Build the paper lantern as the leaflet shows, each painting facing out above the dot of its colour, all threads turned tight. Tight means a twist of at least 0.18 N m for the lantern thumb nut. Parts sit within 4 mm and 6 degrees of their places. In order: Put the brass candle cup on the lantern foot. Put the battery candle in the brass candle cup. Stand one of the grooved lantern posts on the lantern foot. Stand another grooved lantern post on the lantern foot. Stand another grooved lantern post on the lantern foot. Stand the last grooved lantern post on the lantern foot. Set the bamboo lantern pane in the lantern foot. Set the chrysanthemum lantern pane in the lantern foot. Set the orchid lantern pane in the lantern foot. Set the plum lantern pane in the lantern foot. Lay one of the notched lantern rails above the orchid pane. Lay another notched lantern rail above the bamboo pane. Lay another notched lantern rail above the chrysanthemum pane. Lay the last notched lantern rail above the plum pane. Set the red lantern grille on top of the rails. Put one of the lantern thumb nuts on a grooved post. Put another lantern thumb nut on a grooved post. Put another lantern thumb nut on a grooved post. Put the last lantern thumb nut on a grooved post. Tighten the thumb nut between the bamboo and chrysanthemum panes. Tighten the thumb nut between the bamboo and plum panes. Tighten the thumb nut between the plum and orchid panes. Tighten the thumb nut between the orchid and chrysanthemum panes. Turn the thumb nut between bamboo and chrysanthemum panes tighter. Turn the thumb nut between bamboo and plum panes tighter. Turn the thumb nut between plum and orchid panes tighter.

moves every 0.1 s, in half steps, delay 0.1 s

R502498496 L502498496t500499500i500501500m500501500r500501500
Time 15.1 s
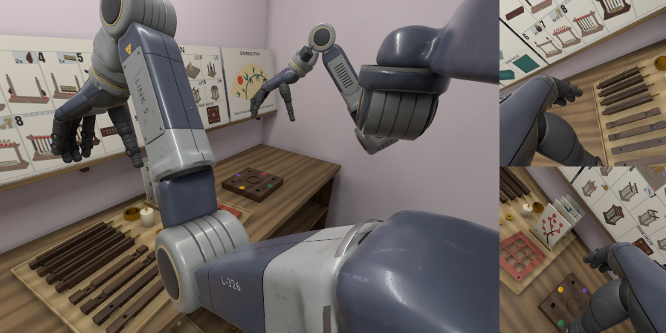C524 R521536433500600500404500529096t515488623i521606624m504606625r487607622l472604602e594544417 L443537349500600500596500471096t515512623i521394624m504394625r487393622l472396602e492550304

L499492490t500491501i500509501m500509500r500509500l500507504
L492484480t500488501i500513501m500512500r500512500l500509505
R501498499 L482498460500502500500t500485501i500514501m500512500r500512500l501509504
L472526436t500487500i500512500m500512500r500512500l501510504
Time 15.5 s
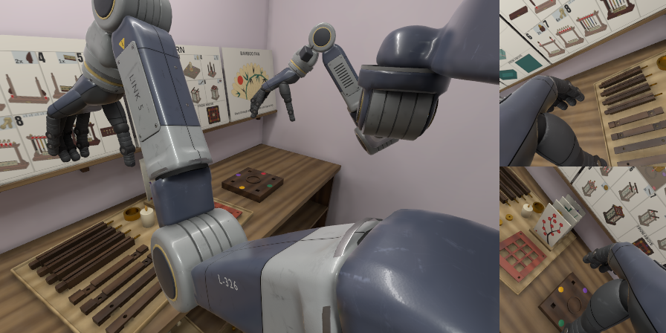C524 R521536433500600500404500529096t515488623i521606624m504606625r487607622l472604602e594544418 L442536346500600500596500471082t515502624i521406625m504404625r488403622l472403606e491549304

L467548425500504500500t500488500i500511500m500512500r500512500l500508502
L465556423t500487500i500511500m500512500r500512500l500513501
L468558429500502500500t500488500i500512500m500512500r500512500l500512500
L472558434500502500500t500490500i500512500m500512500r500512500l500512500
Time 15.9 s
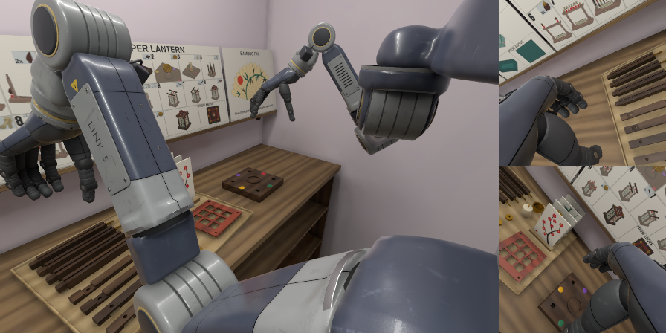C524 R521536433500600500404500529096t515488623i521606624m504606625r487607622l472604602e594544418 L434546331500600500595500469051t515486625i521421626m504419625r488419622l473418609e489558294

L477548445t500491500i500513500m500512500r500512500l500513500
L483536458500502500500t500491500m500512500r500512500l500512500
L490522474t500490500i500506500m500505500r500505500l500505500
Lt500497500i500504500m500505500r500505500l500504500
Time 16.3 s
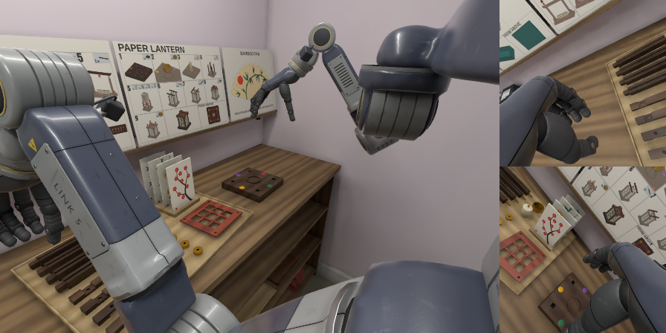C524 R521536433500600500404500529096t515488623i521606624m504606625r487607622l472604602e594544417 L429556320500600500595500468025t515474625i521435626m504434626r488434622l472433609e491566286

Lt500496500l500502500
L503498497t500495498i500504498m500503499
Lt500498500i500500499m500501500
R502498496 Li500499500 B501499497
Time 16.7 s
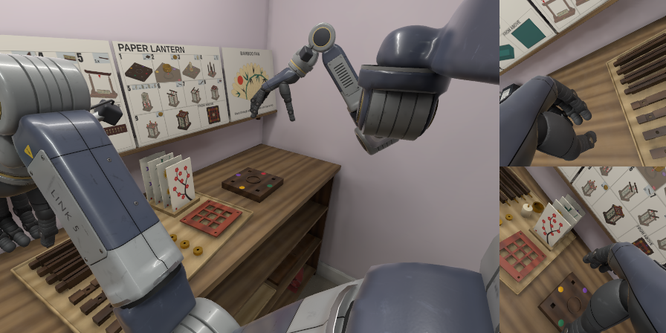C524 R521536433500600500404500529096t515488623i521606624m504606625r487607622l472604602e594544417 L429557320500600500595500468014t515467624i521439624m504438625r488437622l472435609e491567285

L500500497 B503498488
B505496475
B508493463
B510491453
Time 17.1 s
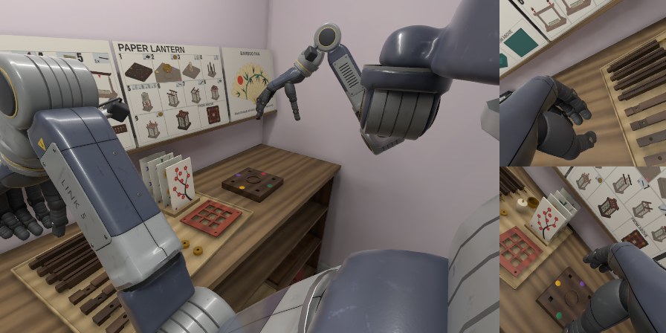C524 R529536437500600500406500535096t515488623i521606624m504606625r487607622l472604602e601544418 L429557331500600500592500461016t515469625i521438625m504437626r488437622l472435609e489567293

B512489443
B513487435
B514486430
B515486426
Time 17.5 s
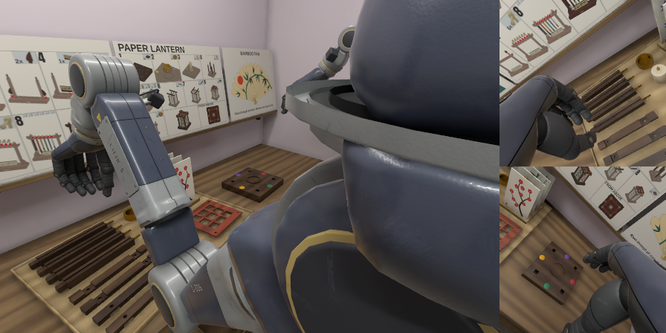C524 R549536449500600500414500550096t515488623i521606624m504606625r487607622l472604602e614544417 L433557360500600500585500447016t515469625i521438625m504437626r488437622l472435609e486567309

B516486424
B516485424
B515486426
B514487431
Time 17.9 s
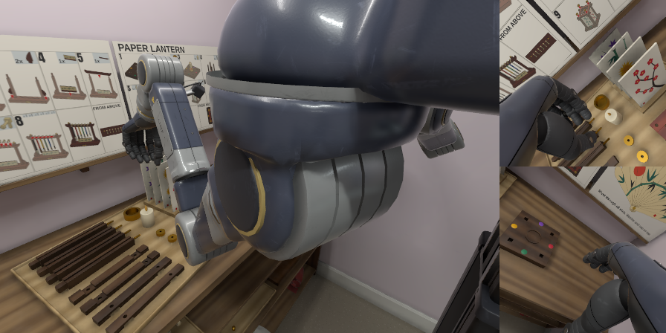C524 R583536458500600500429500571096t515488623i521606624m504606625r487607622l472604602e640544410 L448557403500600499568499427016t515469625i521438625m504437626r488437622l472435609e487567342

B513488437
B512489445
B509491455
B507494466
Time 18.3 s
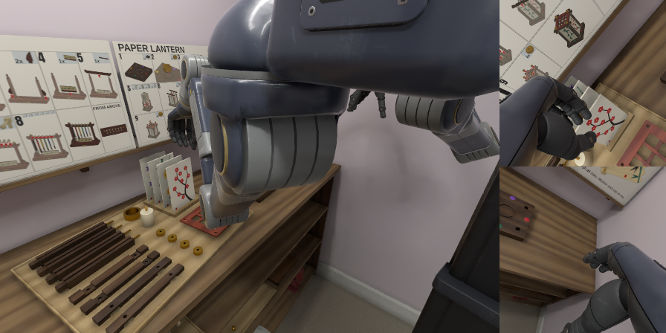C524 R605536460499600500441500581096t515488623i521606624m504606625r487607622l472604602e652544404 L463557426500600499556500417016t515469625i521438625m504437626r488437622l472435609e491567358

B505496478
B502498489
hold
hold
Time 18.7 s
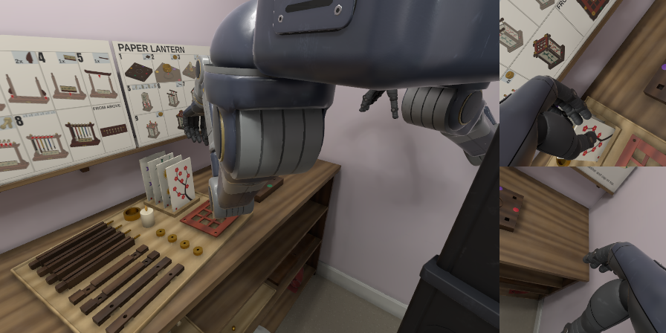C524 R613536459500600500446500584096t515488623i521606624m504606625r487607622l472604602e658544400 L469557434500600499551500414016t515469625i521438625m504437626r488437622l472435609e494567366

hold
hold
hold
R500492497e499494501 L500492497e500494500
